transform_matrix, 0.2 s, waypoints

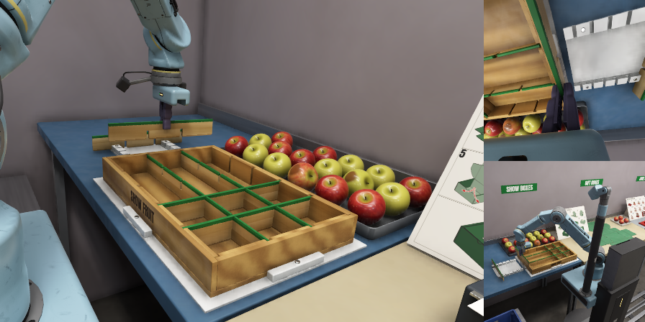R 466 405 113, -2 0 -100, 1 100 0, 4. Base. Camera 106 -357 299, 58 75 -30, 80 -59 8
matrix: -1.000 0.008 -0.016 0.466 0.008 1.000 0.002 0.405 0.017 0.001 -1.000 0.113; gripper: 0.004
base: 0.000 0.000 0.000

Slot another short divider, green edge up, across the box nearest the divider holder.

matrix: -1.000 0.009 -0.006 0.460 0.009 1.000 0.000 0.347 0.006 0.000 -1.000 0.113; gripper: 0.000
